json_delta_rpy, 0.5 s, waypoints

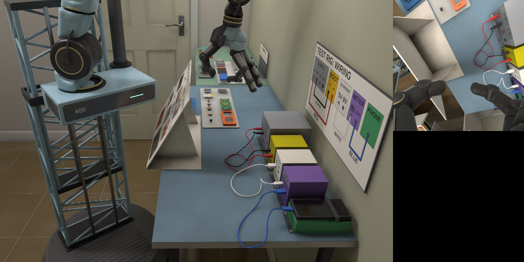R 375 365 295, -10 -12 -99, 90 41 -13, 44, tips 0 -35 158, 30 124 157, 0 32 160, -30 125 157. Base. Camera 1170 -339 683, -70 53 -49, 60 80 1

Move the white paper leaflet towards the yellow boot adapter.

{"arm": {"position": {"x": -111.8, "y": -12.7, "z": 15.6}, "rotation": {"roll": -5.3, "pitch": 19.2, "yaw": 26.1}, "thumb": {"thumb_x": 0.0, "thumb_y": -0.2, "thumb_z": 0.1}, "index": {"index_x": 0.0, "index_y": -0.2, "index_z": 0.0}, "middle": {"middle_x": 0.0, "middle_y": 0.1, "middle_z": -0.1}, "ring": {"ring_x": 0.0, "ring_y": 0.0, "ring_z": -0.1}}}
